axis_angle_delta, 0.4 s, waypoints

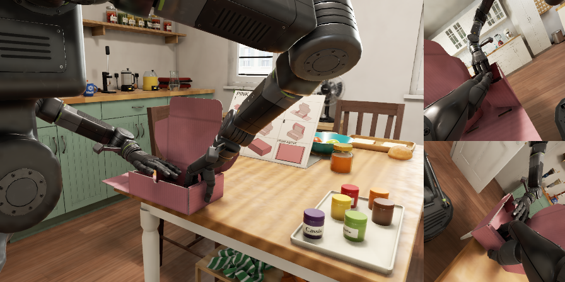R 408 -88 29, 17 0 -99, -15 99 -3, 24, tips 16 39 125, 21 80 126, 4 76 125, -12 72 122, -28 64 109. L 402 109 1, -12 -47 -88, -4 88 -47, 26, tips 48 -106 74, 27 -143 96, 5 -150 106, -18 -145 98, -40 -123 85. Base. Camera -186 -553 353, 78 58 -22, 60 -80 1

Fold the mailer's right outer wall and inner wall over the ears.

right position: 0.0 0.0 0.1; rotation: 0.66 -0.51 -0.55 0.1; gripper: 0.0; thumb: 0.5 3.4 -1.9; index: 0.0 -2.2 -0.4; middle: 0.1 -1.1 -0.3; ring: 0.0 -0.4 -0.2; little: 0.0 1.1 0.0
left position: -0.1 0.0 -0.5; rotation: 0.70 0.72 0.02 0.2; gripper: 2.6; thumb: 0.1 0.0 0.1; index: 0.0 0.0 0.0; middle: 0.0 -0.3 -0.4; ring: 0.0 0.0 0.0; little: 0.0 0.1 0.1
base: 0.0 0.0 0.0
